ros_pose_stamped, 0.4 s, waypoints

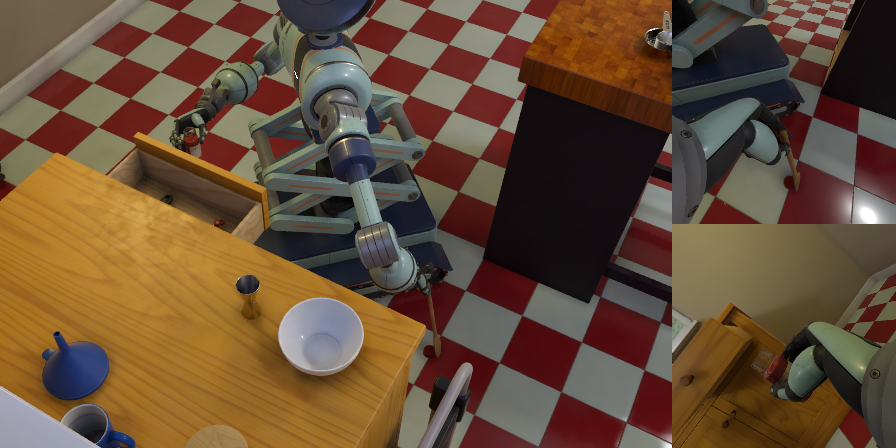R 424 -12 612, 0 100 -1, 100 0 5, 36, tips 15 21 124, 20 72 125, 4 72 126, -12 72 122. L -160 429 264, -48 32 -82, 11 95 30, 0, tips 16 -48 120, 22 -68 129, 4 -57 125, -10 -43 56. Camera 441 1560 2081, -17 -62 -77, -96 27 0
right_pose: {position: {x: 0.4242, y: -0.0121, z: 0.6120}, orientation: {x: -0.487, y: -0.515, z: -0.510, w: 0.487}}
right_gripper: {position: 0.0361}
right_thumb: {thumb_x: 0.0152, thumb_y: 0.0209, thumb_z: 0.1242}
right_index: {index_x: 0.0200, index_y: 0.0722, index_z: 0.1250}
right_middle: {middle_x: 0.0041, middle_y: 0.0718, middle_z: 0.1255}
right_ring: {ring_x: -0.0122, ring_y: 0.0716, ring_z: 0.1215}
left_pose: {position: {x: -0.1603, y: 0.4291, z: 0.2641}, orientation: {x: -0.012, y: -0.953, z: -0.162, w: 0.255}}
left_gripper: {position: 0.0000}
left_thumb: {thumb_x: 0.0155, thumb_y: -0.0480, thumb_z: 0.1205}
left_index: {index_x: 0.0222, index_y: -0.0684, index_z: 0.1285}
left_middle: {middle_x: 0.0038, middle_y: -0.0571, middle_z: 0.1247}
left_ring: {ring_x: -0.0101, ring_y: -0.0433, ring_z: 0.0555}

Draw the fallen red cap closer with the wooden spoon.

right_pose: {position: {x: 0.4244, y: -0.0119, z: 0.6125}, orientation: {x: -0.487, y: -0.515, z: -0.510, w: 0.487}}
right_gripper: {position: 0.0210}
right_thumb: {thumb_x: 0.0159, thumb_y: 0.0438, thumb_z: 0.1182}
right_index: {index_x: 0.0203, index_y: 0.0620, index_z: 0.1230}
right_middle: {middle_x: 0.0039, middle_y: 0.0640, middle_z: 0.1230}
right_ring: {ring_x: -0.0121, ring_y: 0.0678, ring_z: 0.1206}
left_pose: {position: {x: -0.1277, y: 0.4071, z: 0.2649}, orientation: {x: -0.014, y: -0.954, z: -0.167, w: 0.250}}
left_thumb: {thumb_x: 0.0176, thumb_y: -0.0556, thumb_z: 0.1169}
left_index: {index_x: 0.0208, index_y: -0.0582, index_z: 0.1265}
left_middle: {middle_x: 0.0038, middle_y: -0.0593, middle_z: 0.1257}
left_ring: {ring_x: -0.0101, ring_y: -0.0429, ring_z: 0.0559}
